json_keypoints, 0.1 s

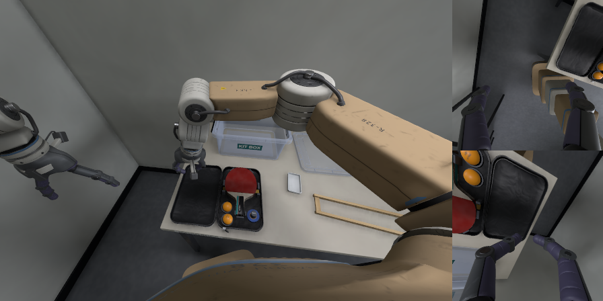R 430 33 999, 20 21 -96, 2 98 22, 18, tips 0 -18 146, 0 17 146. L 380 302 1082, 0 0 -100, 0 -100 0, 126, tips 0 75 146, 0 -74 147. Base. Head -15 48. Camera 94 -17 1455, 65 -17 -74, -26 -97 0
{"right": {"points": [406.1, 8.2, 1113.9, 429.3, 14.8, 994.8, 430.1, 52.2, 1003.1], "thumb": [0.0, -18.0, 145.9], "index": [0.0, 16.9, 146.0]}, "left": {"points": [380.2, 302.1, 1201.5, 380.3, 229.3, 1081.4, 380.1, 375.4, 1081.7], "thumb": [0.0, 74.6, 146.0], "index": [0.0, -74.0, 146.6]}, "base": [0.0, 0.0, 0.000], "head": [-0.260, 0.836]}

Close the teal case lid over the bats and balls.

{"right": {"points": [410.2, 16.4, 1110.8, 435.1, 21.8, 991.8, 437.9, 61.9, 1001.4], "thumb": [0.0, -19.1, 146.3], "index": [0.0, 18.5, 146.5]}, "left": {"points": [380.3, 301.4, 1201.6, 380.4, 228.5, 1081.5, 380.2, 374.6, 1081.8]}}
